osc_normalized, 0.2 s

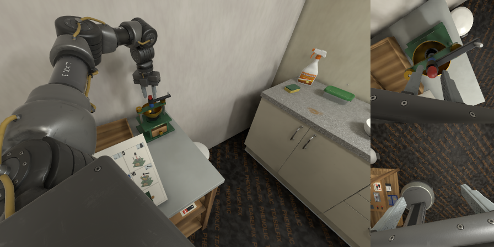R 516 -367 1166, 0 0 -100, 0 -100 0, 110. L 502 638 1055, 0 0 -100, 54 -84 0, 36. Base. Head 42 44. Camera 111 55 1526, 53 48 -70, 67 -74 0

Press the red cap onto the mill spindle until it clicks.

[0.000, 0.000, 0.000, 0.000, 0.000, 0.000, -1.00, -0.001, 0.001, 0.080, 0.000, 0.000, 0.000, 0.35, 0.000, 0.000, 0.000, 0.000, 0.000]
